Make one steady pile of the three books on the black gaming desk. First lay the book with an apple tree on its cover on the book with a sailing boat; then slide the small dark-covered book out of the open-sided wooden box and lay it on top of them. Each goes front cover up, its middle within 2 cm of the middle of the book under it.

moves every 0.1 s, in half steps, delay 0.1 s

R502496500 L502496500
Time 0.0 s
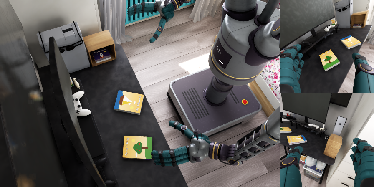C564 R510842543421516441439472574202t500381732i537616735m500616735r463616735e551725627 L543846355411535528539529587202t500620732i537383734m500383734r463383734e647708350

Li500497499r500497499
Li500483493r500483493
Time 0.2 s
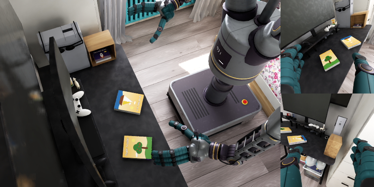C564 R510842543421516441439472574202t500381732i537616735m500616735r463616735e551725627 L543846355411535528539529587202t500620732i537383734m500383734r463383734e647708350

Li500472487r500472487
Li500463478r500463478
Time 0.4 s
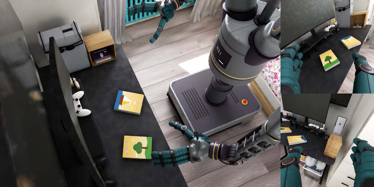C564 R510842543421517441439472574202t500381732i537616735m500616735r463616735e551725627 L543846355411535528539529587202t500620732i537362725m500383734r463362725e647708350

hold
Li500480485r500480485
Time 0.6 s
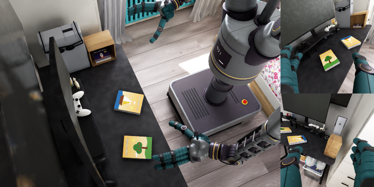C564 R510842543421517441439472574202t500381732i537616735m500616735r463616735e551725627 L543846355411535528539529587202t500620732i537344713m500383734r463344713e648708350

hold
hold
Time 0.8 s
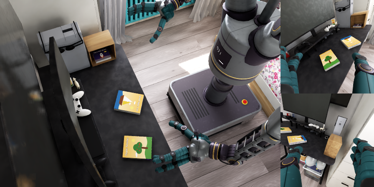C564 R510842543421517441439472574202t500381732i537616735m500616735r463616735e551725627 L543846355411535528539529587202t500620732i537336707m500383734r463336707e648708350

L500500502t500499500m500501500
L494512504502496496500t500494500m500506500
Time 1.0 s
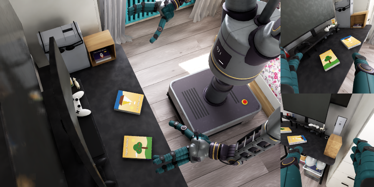C564 R510842543421517441439472574202t500381732i537616735m500616735r463616735e551725627 L543846355411535528539529587202t500619732i537336707m500384735r463336707e647708350

L484526505505490490500t500488500m500512500
L471544508505484484500t500489500m500512500
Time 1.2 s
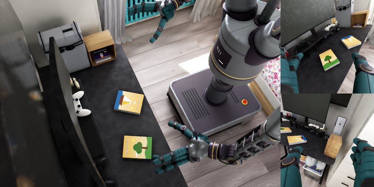C564 R510842543421517441439472574202t500381732i537616735m500616735r463616735e551725627 L541849355411537526537526589195t500613732i537336707m500390735r463336707e646709351

L463558511505478480500t500499500m500503501
L459570513508474476500t500494502i500503503m500512503r500503503
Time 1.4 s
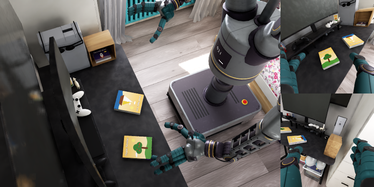C564 R510842543421517441439472574202t500381732i537616735m500616735r463616735e551725627 L536857356412544520531520593187t500610732i537336707m500395735r463336707e642711351

L455574511510472475500t500500499i500500499m500502500r500500499
L449572510508472472500t500497499i500499499r500499499
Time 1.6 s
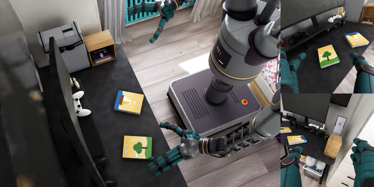C564 R510842543421517441439472574202t500381732i537616735m500616735r463616735e551725627 L532864357414549515525514596177t500607733i537338709m500401737r463338709e638714352

L445566510508472472500m500495498
L441554508506474472500t500493502i500503503m500510502r500503503
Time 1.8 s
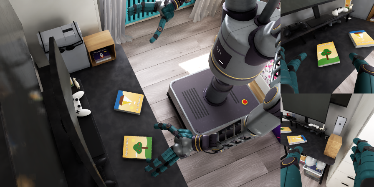C564 R510842543421517441439472574202t500381732i537616735m500616735r463616735e551725627 L526872358418556509517508598180t500607732i537336706m500398735r463336706e631716354

L444544504504476476500t500499500i500501500m500499499r500501500
L456530505503482480500i500499499m500498499r500499499
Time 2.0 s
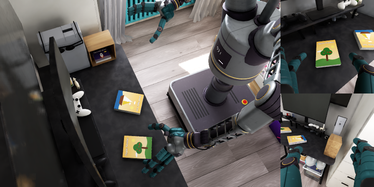C564 R510842543421517441439472574202t500381732i537616735m500616735r463616735e551725627 L520877358422562505509504599172t500604733i537339709m500403736r463339709e625717357

R502498500 L470518504501486486500
L486506501t500501499
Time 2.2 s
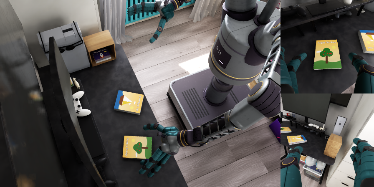C564 R510842543421517441439472574202t500381732i537616735m500616735r463616735e551725627 L517880358425566502505502600179t500605732i537336706m500398735r463336706e621717359

hold
L502496498
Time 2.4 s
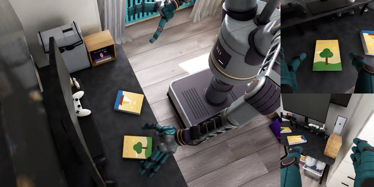C564 R510842543421516441439473574202t500381732i537616735m500616735r463616735e551725627 L516880359426567501504503600179t500605732i537335706m500398735r463335706e619717360

hold
hold
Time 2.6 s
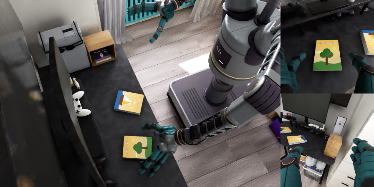C564 R510842543421516441439472574202t500381732i537616735m500616735r463616735e551725627 L516880359426567501504503600179t500605732i537335706m500398735r463335706e619717361

L502498500
R502496500 L494506500t500493500m500506500
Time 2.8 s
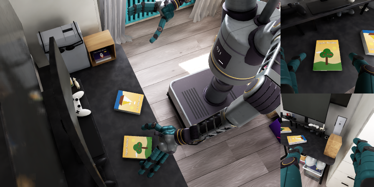C564 R510842543421516441439472574202t500381732i537616735m500616735r463616735e551725627 L516880359426567500504503600179t500605732i537335706m500398735r463335706e619717361

L480518499t500488500m500511500e480530505
L470530498t500488500m500512500e474542506
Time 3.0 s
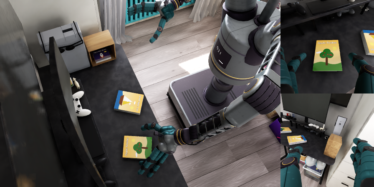C564 R510842543421517441439472574202t500381732i537616735m500616735r463616735e551725627 L513883358426567501504503600163t500597732i537335706m500406735r463335706e617719361

L470534498t500492500m500512500e475542506
L478536498t500495500m500512500e477542506
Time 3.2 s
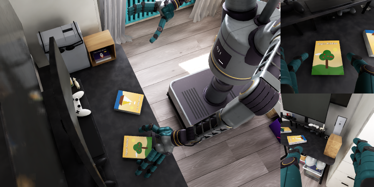C564 R510842543421517441439472574202t500381732i537616735m500616735r463616735e551725627 L510887358426567501504503600155t500594732i537335706m500411735r463335706e615724361

L488532499t500495500m500512500
L496524500t500494500m500512500
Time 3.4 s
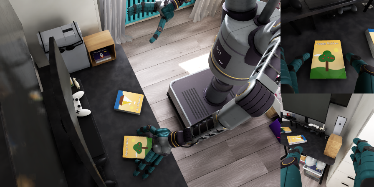C564 R510842543421517441439472574202t500381732i537616735m500616735r463616735e551725627 L508891358426567501504503600144t500591732i537335706m500418734r463335706e614728361

Lt500492500m500505500
Lt500491500m500505500
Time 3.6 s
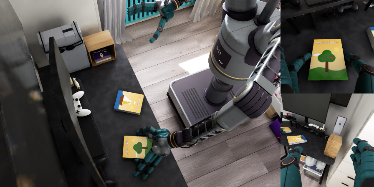C564 R510842543421517441439472574202t500381732i537616735m500616735r463616735e551725627 L508892358426567501504503600136t500588732i537335706m500424734r463335706e613729361

Lt500490500m500504500
Lt500491500m500504500
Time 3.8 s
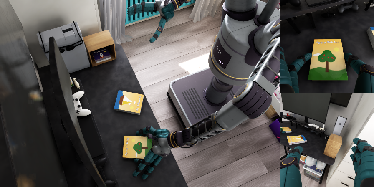C564 R510842543421517441439472574202t500381732i537616735m500616735r463616735e551725627 L508892358426567500503503600129t500582732i537335706m500425734r463335706e613729362

Lt500502500i500501501r500501501
Lt500495501i500506505m500516500r500506505
L502494500t500487500i500510508m500528498r500510508
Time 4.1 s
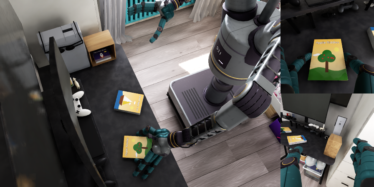C564 R510842543421516441439472574202t500381732i537616735m500616735r463616735e551725627 L508892358426567500503503600127t500582732i537337707m500427735r463337707e613729362

Lt500480500i500510508m500533497r500510508
L502494500t500482500i500510508m500528497r500510508
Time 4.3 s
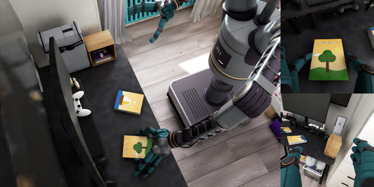C564 R510842543421516441439472574202t500381732i537616735m500616735r463616735e551725627 L508892358426567500503503600124t500582732i537343712m500429735r463343712e613729362

Lt500480499i500510507m500528497r500510507
Lt500483500i500511507m500524498r500510507
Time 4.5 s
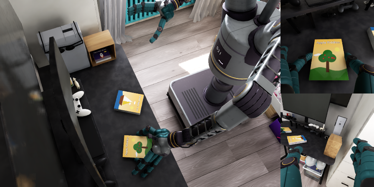C564 R510842543421516441439472574202t500381732i537616735m500616735r463616735e551725627 L508892358426567500503503600124t500582732i537348716m500430735r463347716e613729362

Rt500492496i500511496m500511496r500511496 Lt500486500i500511507m500519499r500511507
Rt500498499i500513495m500513495r500513495 L502496502502500500500t500488500i500511507m500518499r500511507
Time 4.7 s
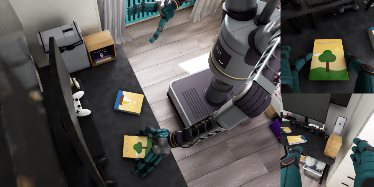C564 R510842543421516441439472574202t500380732i537619734m500619734r463619734e551725627 L508892358426567500503504600124t500581732i537357722m500429735r463352719e613728362

Rt500519507i500513494m500513494r500513494 Li500511506m500517499r500511507
Rt500519508i500512494m500512494r500512494 Lt500489500i500511506r500511507
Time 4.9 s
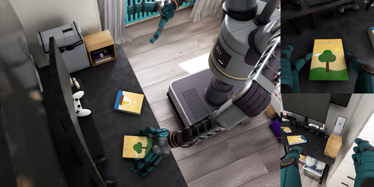C564 R510842543421516441439472574202t500381732i537628730m500628730r463628730e551725627 L508892358426567499503504600124t500581732i537363726m500429735r463355721e612728362

Rt500519507i500512493m500512493r500512493 Li500511506r500511506
Rt500522506i500512493m500512493r500512493 Li500509504m500517499r500511506
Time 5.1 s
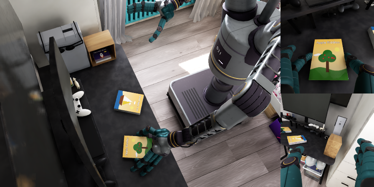C564 R510842543421516441439472574202t500395737i537635726m500635726r463635726e551725627 L508892358426568499503505600124t500582732i537370730m500429735r463358723e612728363

Rt500520506i500512493m500512493r500512493 Lr500511506
Rt500520505i500512492m500512492r500512492 Lm500516499r500511506
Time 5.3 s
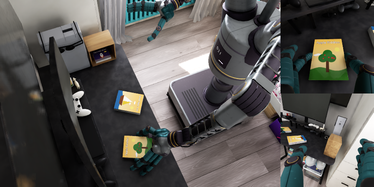C564 R510842543421516441439472574202t500408741i537643722m500643722r463643722e551725627 L508892358426568499503505600124t500582732i537376732m500429735r463360724e612728363

Rt500520504i500511492m500511492r500511492 Lr500511506
Rt500520504i500511492m500511492r500511492 Lt500488500m500518498r500511506
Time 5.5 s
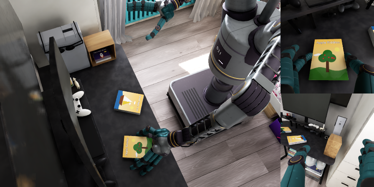C564 R510842543421516441439472574202t500419744i537650717m500650717r463650717e551725627 L508892358426568499503506600124t500581732i537376732m500428735r463361724e612728363

Rt500520503i500511492m500511492r500511492 Lt500482500i500498499m500527497r500511506
Rt500520502i500510492m500510492r500510492 Lt500477499m500534495r500511506
